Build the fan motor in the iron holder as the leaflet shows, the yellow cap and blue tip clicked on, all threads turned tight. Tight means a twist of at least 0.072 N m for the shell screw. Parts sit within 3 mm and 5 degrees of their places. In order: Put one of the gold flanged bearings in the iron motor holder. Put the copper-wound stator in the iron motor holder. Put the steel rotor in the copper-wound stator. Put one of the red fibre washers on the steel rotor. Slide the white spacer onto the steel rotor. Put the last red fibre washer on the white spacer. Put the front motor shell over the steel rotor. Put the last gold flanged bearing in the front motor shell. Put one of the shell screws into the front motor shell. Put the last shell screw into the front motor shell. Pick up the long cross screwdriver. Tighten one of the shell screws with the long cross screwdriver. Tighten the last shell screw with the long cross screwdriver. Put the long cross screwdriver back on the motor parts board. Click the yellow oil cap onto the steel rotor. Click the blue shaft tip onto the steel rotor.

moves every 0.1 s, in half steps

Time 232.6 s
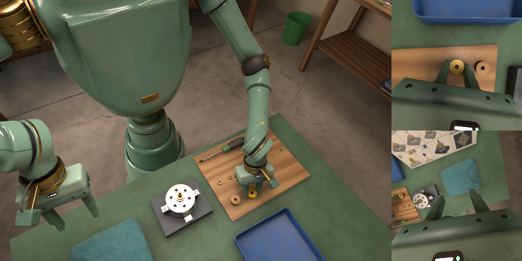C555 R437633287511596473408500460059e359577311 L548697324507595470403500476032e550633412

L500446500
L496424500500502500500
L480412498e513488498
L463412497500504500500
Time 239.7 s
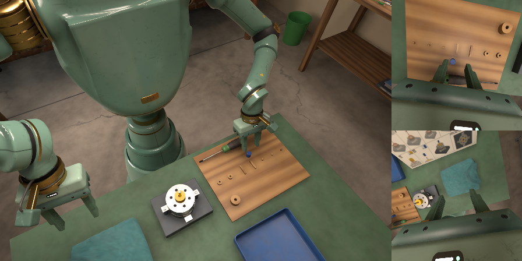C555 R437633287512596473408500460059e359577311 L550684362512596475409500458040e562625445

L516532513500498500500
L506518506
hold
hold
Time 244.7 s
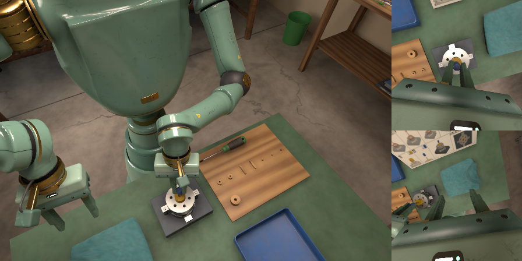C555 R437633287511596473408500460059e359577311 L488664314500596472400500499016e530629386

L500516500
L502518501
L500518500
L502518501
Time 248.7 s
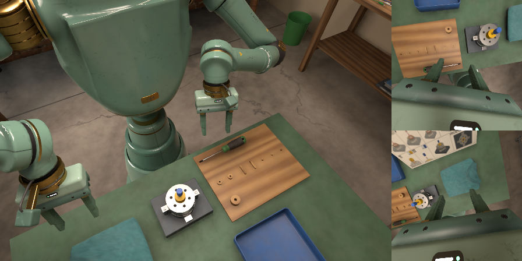C555 R437633287512596473408500460059e359577311 L515645353504594466401500487060e561624416

hold
hold
hold
hold
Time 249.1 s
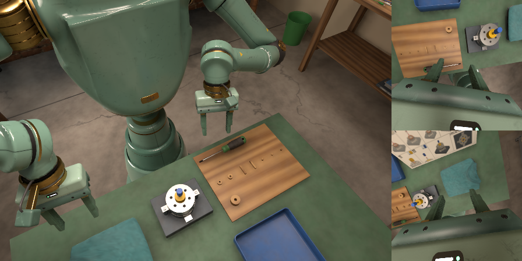C555 R437633287511596473408500460059e359577311 L515646353504594466401500487060e561624416

hold
hold
hold
hold
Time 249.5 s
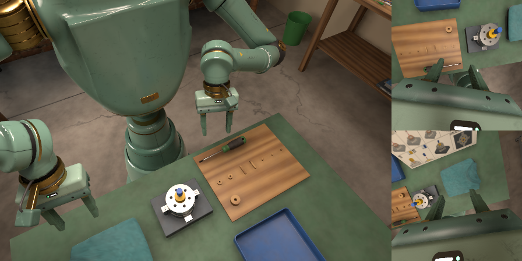C555 R437633287511596473408500460059e359577311 L515646353504594466401500487060e561624416

done
